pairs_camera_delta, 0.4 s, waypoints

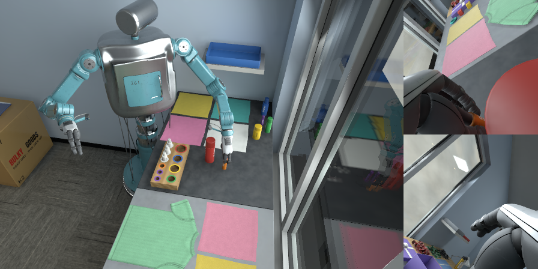R -482 65 1108, 32 95 -3, 31 -14 -94, 96, tips 15 -12 123, 21 106 124, 4 106 125. L 124 133 1508, -2 73 68, -16 -67 72, 14, tips 15 -32 124, 21 -61 125, 4 -61 125. Base. Camera 1193, 2 -73 -68

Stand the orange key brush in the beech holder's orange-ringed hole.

R: position x=+0 y=+0 z=+0 thumb thumb_x=+0 thumb_y=+0 thumb_z=+0 index index_x=+0 index_y=+0 index_z=+0 | L: position x=-39 y=+3 z=-87 rotation rx=+0.0 ry=-0.2 rz=-0.2 grip=-14 thumb thumb_x=+2 thumb_y=-14 thumb_z=-5 index index_x=-1 index_y=+9 index_z=-3 middle middle_x=+0 middle_y=+6 middle_z=-2 | base forward=+0 left=+0 turn_left=+0.0
